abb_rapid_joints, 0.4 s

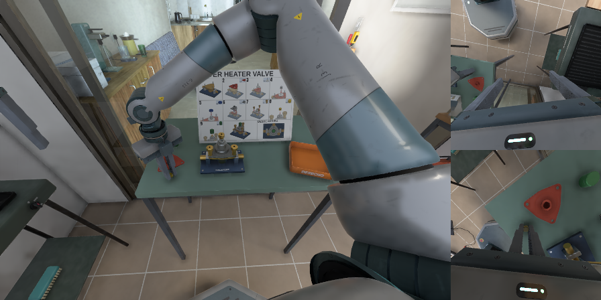R joints 121 7 -124 104 -63 57 51, 537 13 24, 0 0 -100, 47 -88 0, 13. L joints 131 50 -109 103 117 -97 50, 542 316 236, 0 0 -100, 0 100 0, 128. Torso joints 576. Camera 133 -29 467, 68 -28 -68, -38 -93 0
T_ROB_R: MoveAbsJ [120.8,7.5,-124.4,104.2,-63.1,57.1,51.0], vmax, fine, tool0;
T_ROB_R: g_MoveTo 13.4;
T_ROB_L: MoveAbsJ [131.1,50.2,-109.4,102.8,117.5,-97.4,49.9], vmax, fine, tool0;
T_ROB_L: g_MoveTo 128.0;
Set_torso [576.1];

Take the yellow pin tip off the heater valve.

T_ROB_R: MoveAbsJ [120.6,6.8,-125.8,104.3,-63.1,55.6,55.9], vmax, fine, tool0;
T_ROB_R: g_MoveTo 0.0;
